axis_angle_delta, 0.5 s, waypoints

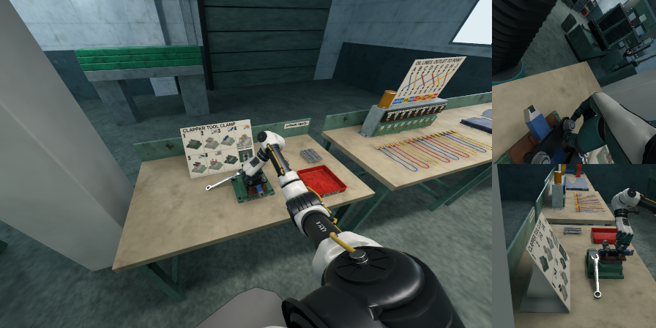R 527 -364 989, 24 1 -97, -6 100 -1, 10, tips 18 30 124, 16 65 125, 7 45 62, -10 42 56, -23 41 51. Base. Camera 65 -50 1568, 64 -41 -65, -53 -85 0

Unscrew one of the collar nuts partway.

position: -0.2 0.1 0.1; rotation: 0.04 0.05 -1.00 61.1; gripper: 1.4; thumb: -0.2 -0.3 0.0; index: 0.0 0.3 0.0; middle: 0.0 -0.1 0.7; ring: 0.0 -0.1 0.7; little: 0.1 -0.1 0.5
